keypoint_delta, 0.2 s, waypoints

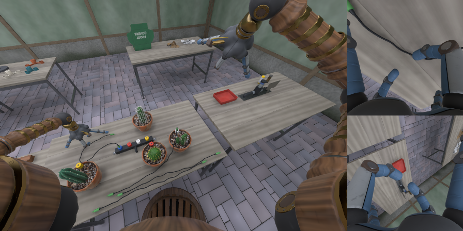R 243 274 582, 0 82 57, 60 -46 65, 25, tips 0 -22 163, 144 0 159, 0 22 163, -144 0 159. L -686 855 441, 1 100 0, 44 0 -90, 52, tips 0 36 166, 144 0 159, 0 -36 166, -146 0 158. Base. Camera 893, 0 77 63, 100 0 0

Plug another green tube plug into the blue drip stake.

R500500500498503498504498504t500500500i503500498m500501500r497500498 L500500500498500505502500497t500497497i502500498m500503497r500500500 B500500500
